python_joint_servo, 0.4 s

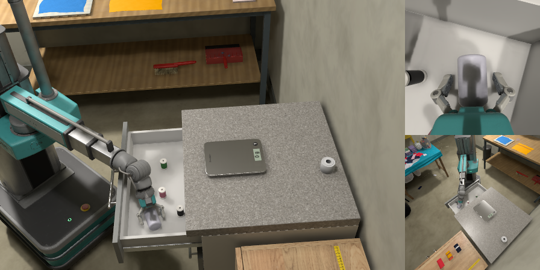R joints -6 93 88 -21 -60 -142, 809 14 746, 52 -26 -81, -44 -90 1, 70. Torso joints 404. Camera 1687 -599 2209, -50 51 -70, 74 67 -4
arm.servo_j([-0.100, 0.093, 0.088, -0.369, -1.056, -2.485])
arm.gripper.move(0.070)
torso.move(0.404)

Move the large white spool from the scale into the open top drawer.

arm.servo_j([-0.100, 0.093, 0.088, -0.370, -1.055, -2.484])
torso.move(0.412)
